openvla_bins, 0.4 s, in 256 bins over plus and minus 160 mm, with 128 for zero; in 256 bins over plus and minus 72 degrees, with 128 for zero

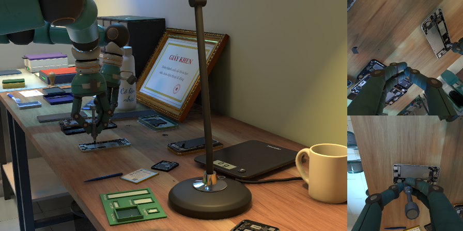R -212 32 1247, 3 97 25, 88 -14 45, 3, tips 0 -9 145, 12 9 146, -12 13 145. L -206 -1 1389, -18 98 1, -34 -5 -94, 0, tips 0 6 145, 12 -4 146, -12 -3 146. Base. Camera 391, -2 -97 -25

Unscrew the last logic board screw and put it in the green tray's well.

127 129 125 125 49 108 0 128 128 128 128 128 128 128 128 128 128 128 128 128 128 128 0 128 128 128 128 128 128 128 128 128 128 128 128
